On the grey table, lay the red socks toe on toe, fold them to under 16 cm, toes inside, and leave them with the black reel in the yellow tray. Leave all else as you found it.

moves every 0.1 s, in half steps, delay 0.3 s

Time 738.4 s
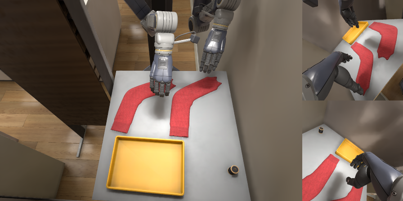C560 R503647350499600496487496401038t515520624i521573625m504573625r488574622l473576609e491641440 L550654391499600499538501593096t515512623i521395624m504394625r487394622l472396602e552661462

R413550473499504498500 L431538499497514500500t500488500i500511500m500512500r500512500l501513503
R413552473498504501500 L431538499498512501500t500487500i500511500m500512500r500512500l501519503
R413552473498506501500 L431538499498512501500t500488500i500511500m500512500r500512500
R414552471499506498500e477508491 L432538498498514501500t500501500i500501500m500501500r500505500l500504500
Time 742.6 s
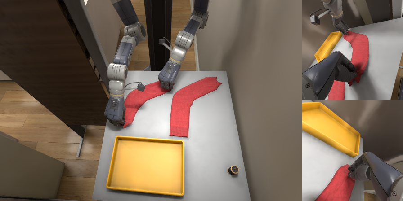C560 R454688334499600495477495403000t514538626i521551626m504550627r488548622l473549610e470653439 L505687384499600499563501578000t514464625i521449626m505450626r488453622l472451609e553661471

R574446509500496500500t505538480 L564446521499498490500
R590464525500492500500 L569464540498494483500
R597474535500492500500 L569478549499494480500
R595482536500494500500e528498526 L568486547500494482500
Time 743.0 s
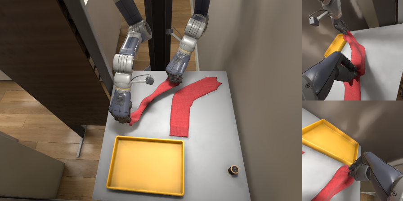C560 R466671331499600495478495403000t515541625i521552626m504550627r488547622l473549610e477647433 L516671382501600498563501578000t514463625i521449626m504450626r488453622l472451609e553661464

R596494531500494500500e527494522 L572496543499494480500
R595504521500494500500e522492516 L577506537497494481500
R583522504500494500500e515492505 L574522518491494487500
R572540491500494500500e512490495 L567540500483494493500
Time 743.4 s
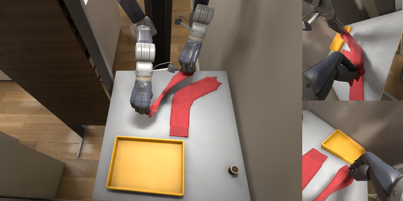C560 R487666338499600495483495402000t514541625i522552626m502549626r488547622l473549610e482646437 L532666392515599497558494581000t514463625i521449626m504450626r488453622l472451609e552661471

R561552479499494498500e511488488 L559554486480496496500
R553558473499494498500 L554558477483496496500
R546556473 L546556476483496496500
R540548476499496498500 L540550479485496498500
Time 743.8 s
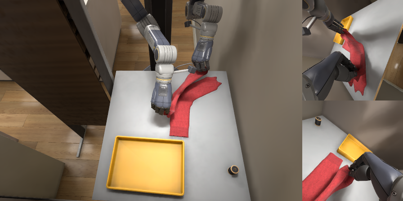C560 R506673338499600495488495401000t514541625i522552626m502549626r488547622l473549610e486644439 L549673394523597489554497584000t514463625i521449626m504450626r488453622l472451609e548658486

R533540480 L532542482
R525534483 L525536483
R521528487 L519530486499500498500
R515522490 L515524490
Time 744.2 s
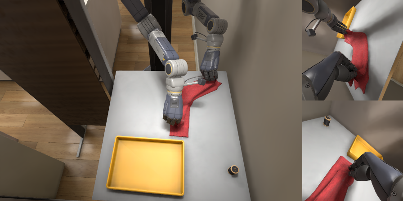C560 R516685331500600495491495401000t514541625i522552626m502549626r488547622l473549610e488641434 L559685388526594479552505585000t514463625i521449626m504450626r488453622l472451609e545655492

R506512495 L509512495
hold
L498502501
hold
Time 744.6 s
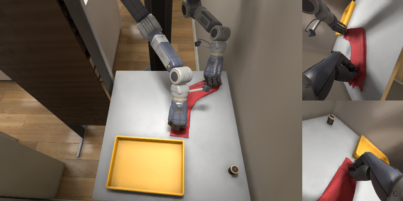C560 R521691328500600494491494401000t514541625i522552626m502549626r488547622l473549610e488638429 L563691385526594478552505585000t514463625i521450626m504451626r488453622l472451609e545656489

Rt505536481m503488493 Lt505463481i497522489
R497502497t504525488i498488494m502495496r500504500l499505500 L502502509t504475488i499511495m500503497r499493501l499494502
R496502493t502503496i499503498m501508499r499513500l499509500 L506504513t501499498i500493500m499486501r499482501l498485502
R496502490t500488500i499513500m500513500r500518501l499517501 L506504516t500516500i500479500m500480501r500478501l500479501
R496502490t501484500i500516500m501512499r500512500l500515500 L506504516t500520500i499480500m500483499r500480499l501479499
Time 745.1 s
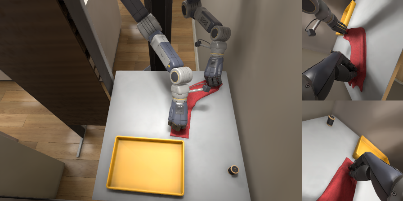C560 R521691328500600494491494401000t515542625i522552626m504550627r488547622l473549610e488637429 L564691385526594478552505585000t514463625i522450626m504450626r488453622l472451609e545656489

R498500494t501482501i500513499m501512499r501509499l501509499 L505506512i498480499m500487499r501489499
R499500498t500486500i500505499m500506499r500504499l501505499 L502506509t500510500i498484499r501494499l501493499
R499500498i500499500m500503500 L500508506500500500500t501506500i499487499
L498508504t501507500i500491499r500499500
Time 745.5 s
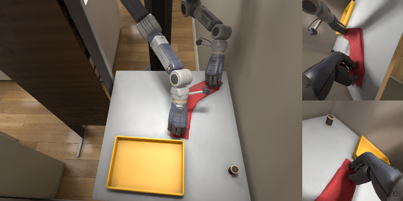C560 R520691326500600494491494401016t515532624i521565626m504562625r487564622l472566610e488636426 L565691388526594478552505585028t515475624i521434625m504432626r487430622l472428610e544655491

Rt500505500i500501500r500497500l500498500 L498508504
R500500503t501516498i500497499m500498500 Lt502503501i501495501m500501500r500502500l500503500
Rt502525494i500493497m500496498 Lt502494500i501503501m500502499
Rt502522493i499491497m500495498 Lt502486498i501508501m500504499
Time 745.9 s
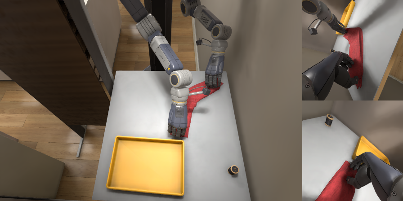C560 R520691325500600494491494401029t515523624i521566625m504566625r487567621l473569609e488635425 L566692388526594478552506585040t514478623i520420624m504426625r488426622l472424609e543655492

Rt501512497i500495499m500496499r500498500l500498500 Lt503478495i500514499m500506498
Rt499499502i500500501m500499501l500497500 Lr500501500
Rt499494503i500502501r500497500l500497500 Lt501493499i500508500m500503500r500503500l500502500
Rt499493503m500500501r500497500l500496500 Lt500503502i501503500m500502501r500504500l500504500
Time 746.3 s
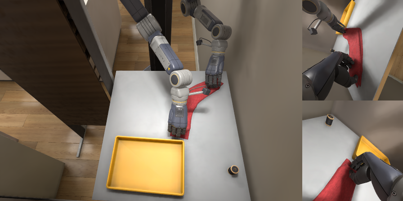C560 R520691325500600494491494401001t517545619i521560623m504562623r487564621l473566609e488635425 L566692388526594478552506585031t514471622i521421625m504429625r488428622l472427609e544655492

Rt499494502i500502501r500497500 Lt499507503r500504500l500504500
Rt499495502 Lt499507503r500504500l500504500
Rt499495501i500501501l500499500 Lt499506502i501501500
Rr500499500l500499500 Lt500505502i500500501
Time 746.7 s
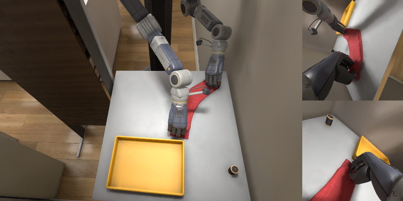C560 R520691325500600494491494401006t516540622i521562624m504562625r487561621l472562609e488635425 L566692388526594477552506585015t516461621i520428624m504433624r488431622l472429609e543655492

Rt500497501r500499500 Lt500505501
Rt500498501i500501500 Lr500501500l501501500
Rt500498501
Lt501503501i501500500
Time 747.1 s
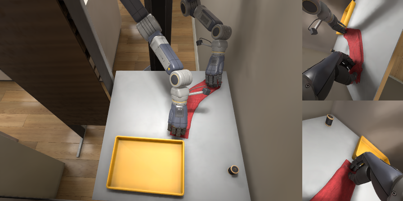C560 R520691325500600494491494401011t515536623i521563625m504561625r487559621l472560609e488635425 L566692388526594477552507585020t515466623i520428625m504434625r488435622l472432609e543655492

hold
Lt501503501
R498494504t500498501 Lt501498500i500503500m500501500
R497480505 L497508503t502486496i500509499m500504499
R494462511 L496508501t503475490i500515497m501507498
R489440518t500493500i500502500m500505500r500509500l500508500 L494508500t504472487i500517495m501509497r500501500l500501500
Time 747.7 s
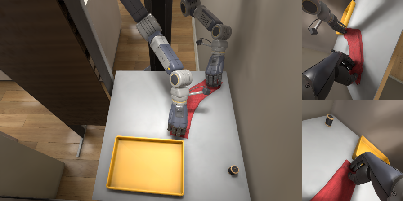C560 R520691325500600494491494401012t515535624i521564625m504561625r487558621l472560609e488635425 L566692388526594477552506585022t515468623i520428625m504434625r488435622l473433609e543655492

R484430533500498500500m500505501 L494506500t503481491i500514496m500508498r500502500l500502500
R472438551501494502500r500507500l500507500 L496506501r500503500l500503500
R463456567503490500500e492534555 L494506500t502483492
R455474579503488500500e480544562 L493506498t503482491i500513497m501509497r500503500l500503500
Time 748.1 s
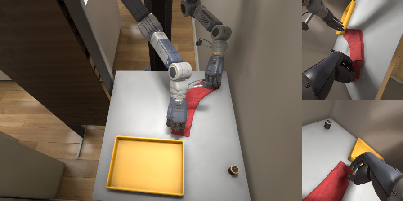C560 R518681328500600494491494401019t515531624i521565625m504564625r487562621l472564609e489637429 L565692387526594477552506585001t516453619i520436623m505438624r488436622l473434609e544655491

R450488586503486500500 L493506498
R449492587503486500500 L493506498t503481490i500514496l500502500
R449492587503486500500 L495506497t503480490m500510497r500502500l500502500
R448492590504486502500 L495506497i500514495m500510496
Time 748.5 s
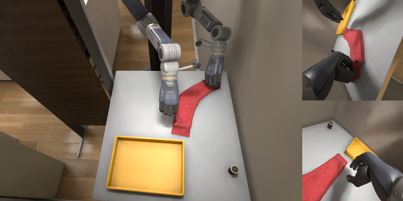C560 R510672344500600495499495400024t515527624i521566625m504566626r487567621l472568609e487645441 L565692386526594477552506585001t516454620i520437624m504439625r488439622l473437609e544655491

R450492591504486502500 L493506498
R450492589503486500500 L494506500t503479489i500515495m500510496r500501500l500501500
R448492590503486500500 L492502497
R448492590504486502500 L488490492504502502500
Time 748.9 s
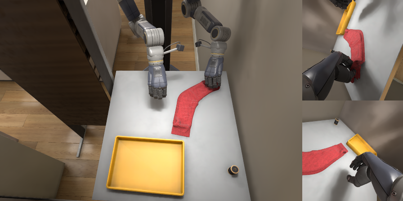C560 R499670364500600496510496401024t515527624i521566625m504566626r487567621l472568609e474655455 L564692385526594477552506585000t516454620i520437624m504440625r488441622l473439609e544656490

R450492589506486500500 L483470486504504502500i500516495r500501500l500501500
R451492587504486499500 L476446476503506503500t503479489
R456494578503488500500 L470434468504508505500m501510495
R469496556503492500500 L463434463507510508500t503478488i500517494m501511495r500501500l500501500
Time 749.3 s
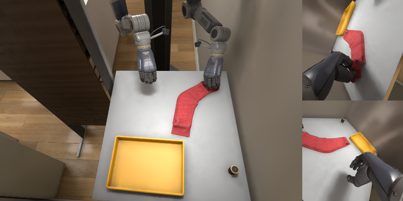C560 R488668384500600498521498402024t515527624i521566625m504566626r487567621l472568609e453661465 L562690384525594479552505585000t516453620i520436625m503440625r488442622l473440609e545657488

R482498534503494500500e450488512 L460438458508512509500
R493500517 L455444449512518511500
L447456442515522514500
L446480438516522512500
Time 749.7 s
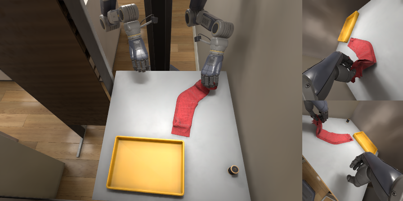C560 R480666398501600499529499404024t515527624i521566625m504566626r487567621l472568609e431659472 L555676376520596481558504581000t517453620i521436625m504441625r488443622l472441609e549660475

L445504439516522512500
L446524444515522511500
L453538448512520511500
L462542456509514508500
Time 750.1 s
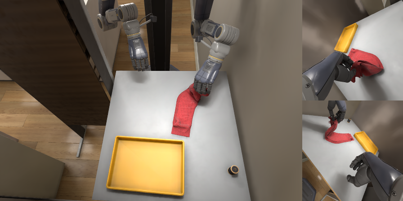C560 R480667399500600500530500405024t515527624i521566625m504566626r487567621l472568609e428658473 L543670363508599490570501571000t517453620i521436625m504441625r488443622l472442609e553660451

L468544467507510505500
L472544474
L479542479498500501500t502478488
L484534485
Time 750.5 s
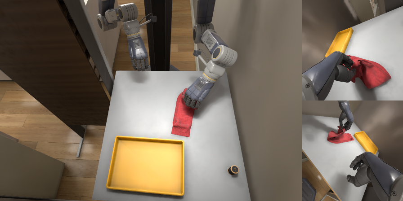C560 R479667399500600500530500405024t515527624i521566625m504566626r487567621l472568609e428658473 L533678352501600500579499561000t517453620i521436625m504441625r488444622l472442609e554656437

L489524491
L496512495
hold
hold
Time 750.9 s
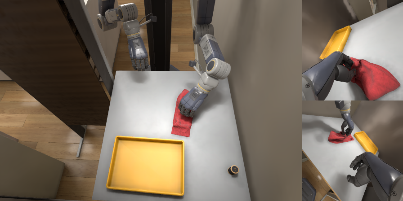C560 R479667399500600500530500405024t515527624i521566625m504566626r487567621l472568609e428658473 L528687347500600500580500560000t517453620i521436625m504441625r488444622l472442609e553655434

hold
hold
hold
L503498503
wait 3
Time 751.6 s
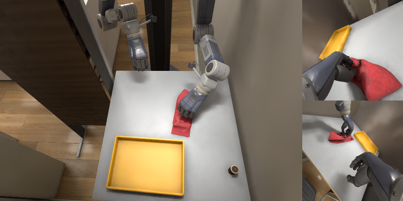C560 R479667399500600500530500405024t515527624i521566625m504566626r487567621l472568609e428658473 L528688347500600500580500560000t517453620i521436625m504441625r488444622l472442609e553655434

Lt502480489i499516494m501509496l500499500
Lt500495497i500508497m501501498r499494500l499493500
L498496501t498516503i500496500m500490500r499486500l499488501
L498492501t498527504i500490501m500487500r500487500l500485500
L500482500t498529504i500488501m500486500r501490500l501488500
L499472496t499518501i500492500m500492500r500493500
L494460484t500506500m500497500r500495500
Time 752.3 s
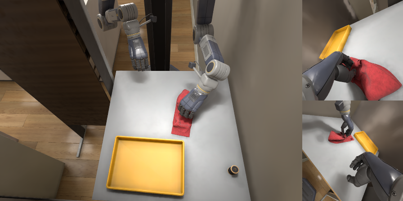C560 R479667399500600500530500405024t515527624i521566625m504566626r487567621l472568609e428658473 L528687347500600500580500561003t517456621i521436625m504438625r487438622l472436610e553655434

L488454474500498500500
L489466472500484500500t500499500
L492484478500472500500i500501500
L490492479498468501500
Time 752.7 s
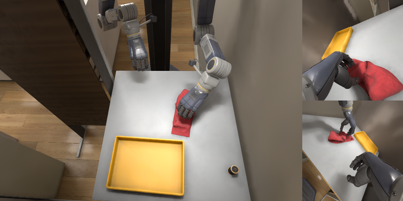C560 R479667399500600500530500405024t515527624i521566625m504566626r487567621l472568609e428658473 L528682345500600500580500560042t515482624i521425625m504425625r488426622l473424610e553654431

L492496478498468501500
L489498475500466500500
L488502471500466500500
L489504472500468500500
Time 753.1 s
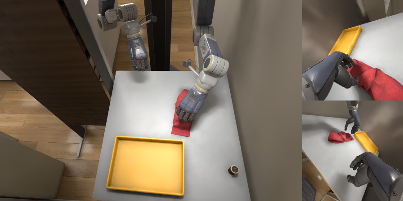C560 R479667399500600500530500405024t515527624i521566625m504566626r487567621l472568609e428658473 L525677339500600500568500574041t515481624i521426625m504425625r488425622l473424610e551652428

L490506477499468498500
L492510478499470498500
L492516478500474500500
L494534484
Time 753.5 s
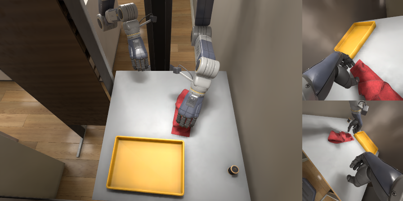C560 R479667399500600500530500405024t515527624i521566625m504566626r487567621l472568609e428658473 L523677333500600500547500588040t515481624i521426625m504425625r488425622l473424610e549651426

L495552491498496501500
L499548498
L501534502499500498500
L501524502
